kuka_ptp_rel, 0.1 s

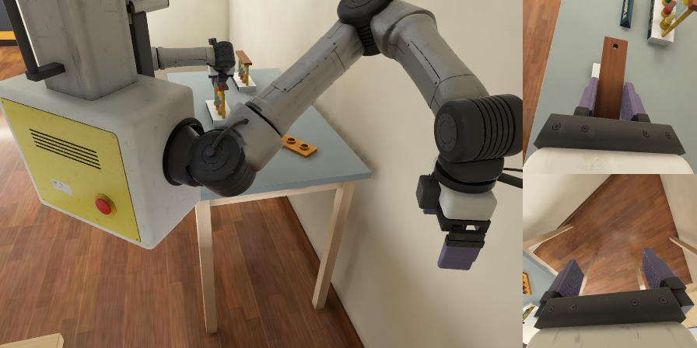R joints 130 22 63 122 63 79 -77, 36 -607 308, 9 -12 -99, -96 -27 -6, 94. L joints 87 20 -88 69 -139 90 90, 733 193 165, 54 47 -70, 66 -75 0, 37. Torso joints 265. Base. Camera -409 -503 658, 75 32 -58, 42 -90 5

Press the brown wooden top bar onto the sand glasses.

L: PTP_REL {A1 -0.24, A2 0.04, A3 -0.09, A4 0.09, A5 -0.14, A6 -0.12, A7 0.20}
L: GRIP(25.6)
